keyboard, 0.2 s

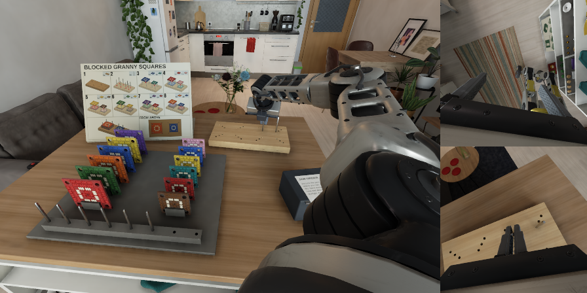R 174 374 733, 20 82 54, 94 0 -34, 7. L -397 205 -204, 0 100 0, 60 0 80, 110. Base. Head -53 34. Camera 446, 0 56 83, 100 0 0

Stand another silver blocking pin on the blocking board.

R> z13
